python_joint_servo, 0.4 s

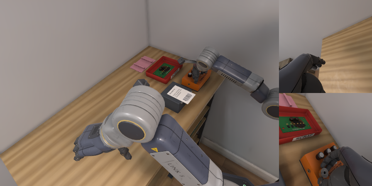R joints 5 -3 16 109 -31 -89 59, 335 -412 72, -1 1 -100, 9 -100 -1, 22, tips 15 29 125, 24 66 126, 6 66 125, -10 43 56, -22 41 51. L joints -4 42 -3 99 -2 -104 6, 553 154 276, 0 0 -100, -100 0 0, 96, tips 15 12 123, 21 -106 124, 4 -106 125, -13 -107 122, -28 -104 102. Torso joints 697. Base. Camera 377 324 697, 25 -66 -71, -96 -27 -9
right.servo_j([0.091, -0.057, 0.281, 1.908, -0.546, -1.547, 1.034])
right.gripper.move(0.022)
right.move_thumb(0.015, 0.029, 0.125)
right.move_index(0.024, 0.066, 0.126)
right.move_middle(0.006, 0.066, 0.125)
right.move_ring(-0.010, 0.043, 0.056)
right.move_little(-0.022, 0.041, 0.051)
left.servo_j([-0.067, 0.729, -0.059, 1.727, -0.036, -1.813, 0.104])
left.gripper.move(0.096)
left.move_thumb(0.015, 0.012, 0.123)
left.move_index(0.021, -0.106, 0.124)
left.move_middle(0.004, -0.106, 0.125)
left.move_ring(-0.013, -0.107, 0.122)
left.move_little(-0.028, -0.104, 0.102)
torso.move(0.697)
base.move(0.000, 0.000, 0.000)

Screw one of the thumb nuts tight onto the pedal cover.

right.servo_j([0.088, -0.220, 0.566, 2.002, 0.085, -1.180, 0.064])
right.gripper.move(0.025)
right.move_thumb(0.015, 0.027, 0.125)
right.move_index(0.024, 0.068, 0.126)
right.move_middle(0.006, 0.067, 0.125)
right.move_ring(-0.010, 0.042, 0.060)
right.move_little(-0.021, 0.039, 0.055)
left.servo_j([-0.067, 0.725, -0.059, 1.723, -0.037, -1.807, 0.104])
torso.move(0.699)
